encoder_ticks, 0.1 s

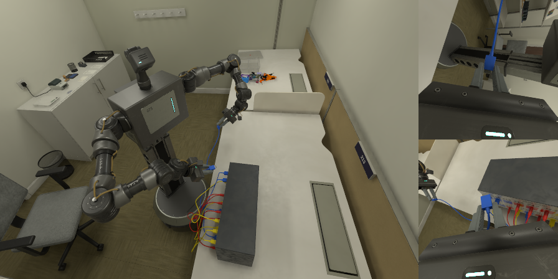R joints 82 40 -88 124 -39 -13 -72, 479 -34 318, 22 74 -63, 86 -45 -23, 20. L joints 81 86 -120 116 -49 44 -100, 220 356 204, -31 -82 -48, -41 -34 84, 20. Torso joints 808. Base. Camera 924 -430 1127, -51 49 -71, 75 66 -9
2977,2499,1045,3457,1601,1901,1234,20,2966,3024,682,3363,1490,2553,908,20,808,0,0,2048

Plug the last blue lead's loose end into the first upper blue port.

2965,2382,976,3516,1503,1608,1438,0,2930,3080,664,3341,1418,2583,823,0,808,0,0,2048
